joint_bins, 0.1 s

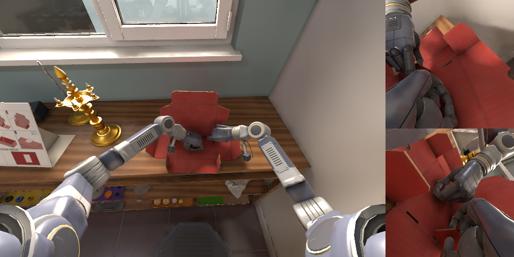R joints 52 37 -70 84 74 -60 -85, 532 -114 35, 44 14 -89, 4 98 17, 7, tips 16 31 105, 18 61 110, 7 44 63, -10 42 57, -22 41 51. L joints 25 50 -76 68 83 -60 -58, 490 -12 -4, 1 -8 -100, -4 100 -8, 0, tips 18 -40 104, 20 -50 105, 7 -45 62, -10 -43 56, -22 -41 51. Torso joints 594. Base. Head 0 50. Camera 106 0 631, 64 0 -77, 0 -100 0

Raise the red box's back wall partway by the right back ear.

128 128 128 128 128 128 128 38 128 129 128 128 128 128 128 128 131 128 127 130 128 128 128 128 128 128 128 128 128 128 0 128 128 128 128 128 128 128 128 128 128 128 128 128 128 128 128 128 128 128 128 128
